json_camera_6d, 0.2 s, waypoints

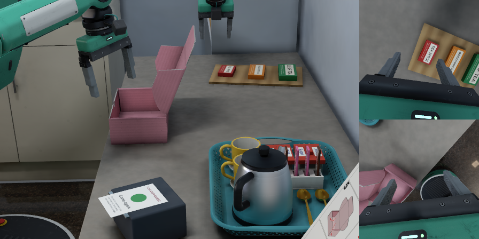R -151 -85 1309, 17 89 42, -68 42 -60, 100. L 117 -280 1892, 3 78 63, 100 -3 -1, 77. Base. Camera 1460, -3 -91 -41
{"right": {"position": [-0.151, -0.085, 1.309], "rotation": [0.715, 0.184, -0.675, -0.678, 0.419, -0.604], "gripper": 0.100}, "left": {"position": [0.117, -0.280, 1.892], "rotation": [-0.012, -0.631, 0.776, 1.000, -0.029, -0.009], "gripper": 0.077}, "base": [0.000, 0.000, 0.000]}

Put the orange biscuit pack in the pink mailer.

{"right": {"position": [-0.150, -0.085, 1.309], "rotation": [0.715, 0.184, -0.675, -0.678, 0.418, -0.604], "gripper": 0.100}, "left": {"position": [0.118, -0.279, 1.893], "rotation": [-0.012, -0.631, 0.776, 1.000, -0.029, -0.008], "gripper": 0.077}, "base": [0.026, 0.048, -0.074]}
